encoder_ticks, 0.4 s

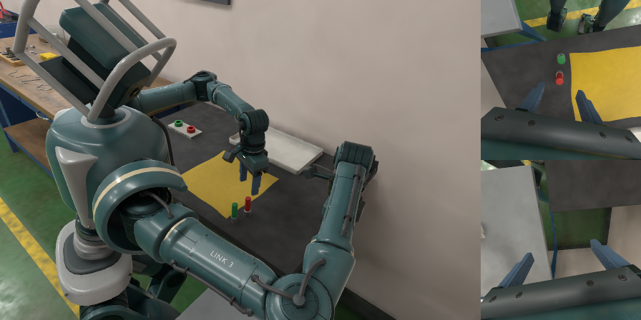R joints 92 68 -76 106 95 -106 99, 419 -346 179, 0 -1 -100, 86 50 -1, 110. L joints 95 7 -88 98 -84 92 -89, 373 -52 128, -1 1 -100, 0 100 1, 61. Torso joints 371. Base. Camera -10 -664 710, 41 72 -57, 88 -47 4
3099,2825,1183,3259,3131,844,3171,110,3133,2128,1043,3160,1091,3094,1035,61,371,0,0,2048

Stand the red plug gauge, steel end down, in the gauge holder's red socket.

3099,2825,1183,3258,3131,844,3171,110,3109,2118,1021,3150,1065,3072,1037,46,371,0,0,2048
